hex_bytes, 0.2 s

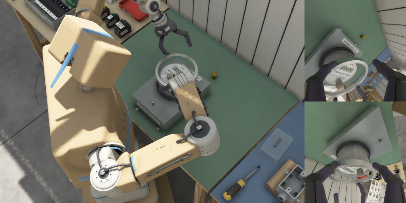R 19 1239 795, -6 86 51, -100 -3 -7, 83, tips 0 -50 146, 0 50 147. L 36 1217 979, 46 85 -24, 89 -46 7, 87, tips 0 51 146, 0 -53 146. Base. Camera 1439, -5 86 51, 100 6 0

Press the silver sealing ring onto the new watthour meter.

82883885D7CE80382273D8007F480480080080082679E8438247EA7E76C880080080080080E802800800800
